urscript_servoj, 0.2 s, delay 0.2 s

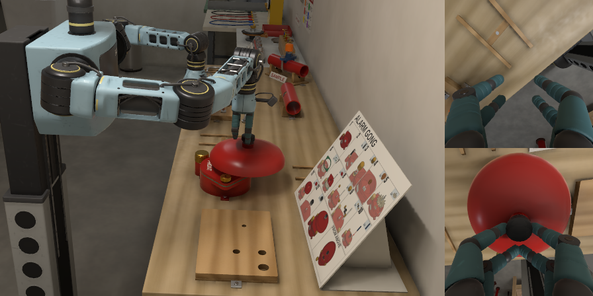R joints 83 0 -80 72 80 -97 166, 470 70 158, 0 0 -100, -10 -100 0, 29, tips 19 -22 130, 19 23 131, -19 6 126, -19 -5 125. L joints 113 107 -117 129 -98 91 -111, 315 414 120, 0 0 -100, -70 -71 0, 44, tips 18 30 131, 19 -30 131, -19 -29 131, -19 30 131. Torso joints 770. Base. Camera 415 -1280 733, 0 91 -41, 100 2 4
servoj([1.4404, -0.0013, -1.3959, 1.2543, 1.3938, -1.6949, 2.9000]) # right
rq_move(188) # right
set_thumb([0.019, -0.022, 0.130]) # right
set_index([0.019, 0.023, 0.131]) # right
set_middle([-0.019, 0.006, 0.126]) # right
set_ring([-0.019, -0.005, 0.125]) # right
servoj([1.9700, 1.8728, -2.0377, 2.2486, -1.7136, 1.5801, -1.9456]) # left
rq_move(154) # left
set_thumb([0.018, 0.030, 0.131]) # left
set_index([0.019, -0.030, 0.131]) # left
set_middle([-0.019, -0.029, 0.131]) # left
set_ring([-0.019, 0.030, 0.131]) # left
set_torso([0.770])
set_base([0.000, 0.000, 0.0000])

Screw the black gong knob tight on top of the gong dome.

servoj([1.4388, 0.0038, -1.3932, 1.2650, 1.3917, -1.6921, 2.9191]) # right
rq_move(183) # right
set_thumb([0.019, -0.025, 0.131]) # right
set_index([0.019, 0.025, 0.131]) # right
set_middle([-0.019, 0.008, 0.126]) # right
set_ring([-0.019, -0.007, 0.125]) # right
servoj([1.9699, 1.8750, -2.0371, 2.2506, -1.7141, 1.5806, -1.9456]) # left
rq_move(155) # left
set_thumb([0.018, 0.031, 0.131]) # left
set_middle([-0.019, -0.030, 0.131]) # left
set_base([0.000, 0.000, 0.0002])
